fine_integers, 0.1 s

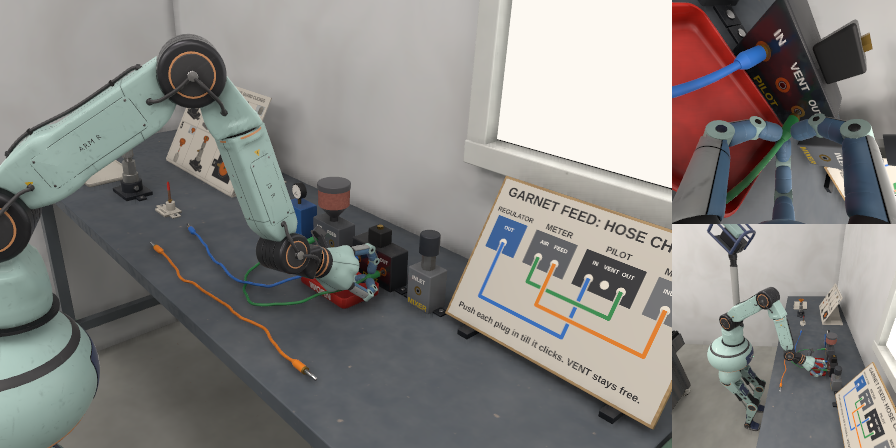R 610 -135 889, 85 7 -52, 34 -84 43, 9, tips 0 -11 132, 15 8 130, -9 4 132. Base. Camera -89 -1036 1533, 51 75 -42, 83 -56 0
60991,-13465,88874,24523,7760,14015,896,0,-1098,13212,1451,847,13020,-879,399,13208,0,0,0

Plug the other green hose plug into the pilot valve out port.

62162,-13348,88922,24527,7769,13990,1696,0,1241,11159,-1376,-786,10270,1930,-1138,9804,8,-11,0
